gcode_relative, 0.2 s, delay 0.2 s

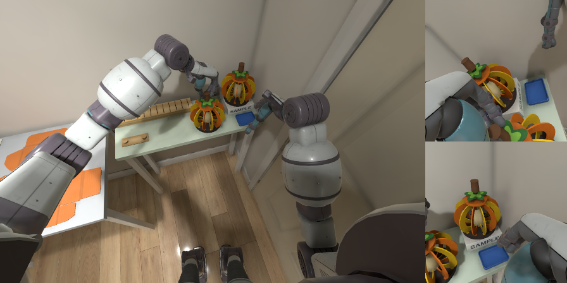R 536 -196 211, 12 46 -88, 88 -46 -12, 119, tips 21 -14 152, 30 130 154, 6 130 155. L 686 -14 207, 1 2 -100, -57 82 1, 17, tips 22 -39 153, 34 -77 154, 9 -76 154. Base. Camera 114 -4 758, 51 -3 -86, -6 -100 0

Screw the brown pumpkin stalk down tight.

T2 G91 G1 X0.5 Y0.0 Z0.0 A0.2 B-0.3 C-13.4 S1.8
T2 M100 (thumb) -0.1 1.6 0.0
